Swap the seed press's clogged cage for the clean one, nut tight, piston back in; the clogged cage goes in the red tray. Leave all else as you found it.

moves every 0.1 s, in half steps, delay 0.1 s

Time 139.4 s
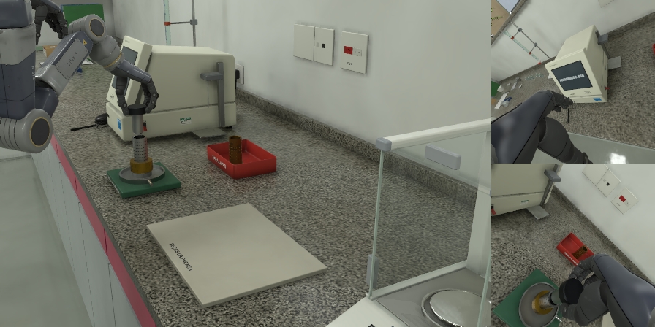C520 R428583587500600500582500558040t515518625i521573626m504574626r488565621l473567609e385574509 L361544637500600500452500412096t515512623i521394624m504394625r487393622l472396602e359541558

Rt501521495
Ri499487497
R497500501498500499500
R497510501497500498500t501522495i499486497
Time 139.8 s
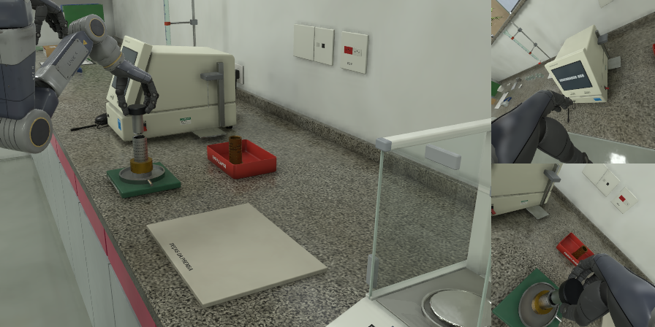C520 R429584587500600500582500558040t515518624i521573626m504574626r488565621l473567609e385574509 L361544637500600500452500412096t515512623i521394624m504394625r487393622l472396602e359541558

R497518501497500498500t501524495
R498522499
R498528499
R497536498
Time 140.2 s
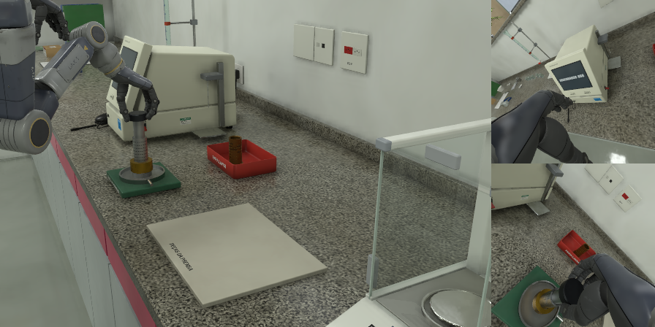C520 R429589587500600498582501557040t514518625i521573626m504574626r488565621l473567609e385574507 L361544637500600500452500412096t515512623i521394624m504394625r487393622l472396602e359541558

R497540498
R498534499
R498526499
R497518498t502522495
